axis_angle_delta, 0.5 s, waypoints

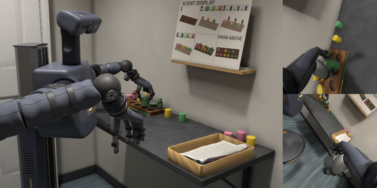R 304 -323 973, 0 0 -100, 39 92 0, 62, tips 15 9 125, 21 85 125, 4 85 126, -13 86 122, -27 88 109. L 295 561 883, 1 24 -97, -100 2 0, 31, tips 15 -25 124, 24 -71 125, 6 -71 125, -10 -42 56, -22 -42 51. Base. Camera 436 -1190 1342, -9 97 -24, 100 9 1

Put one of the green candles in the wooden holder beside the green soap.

right position: 0.0 0.0 0.0; rotation: 0.60 -0.17 0.78 0.1; gripper: 6.2; thumb: 0.0 0.0 0.0; index: 0.0 0.0 0.0; middle: 0.0 0.0 0.0; ring: 0.0 0.0 0.0; little: 0.0 0.0 0.0
left position: -1.0 2.5 -0.4; rotation: 0.00 0.00 1.00 1.0; gripper: 1.7; thumb: 0.1 -1.3 -0.3; index: -0.1 0.6 -0.1; middle: 0.0 0.6 -0.2; ring: 0.0 0.1 0.0; little: 0.0 0.0 0.0
base: 0.0 0.0 0.0
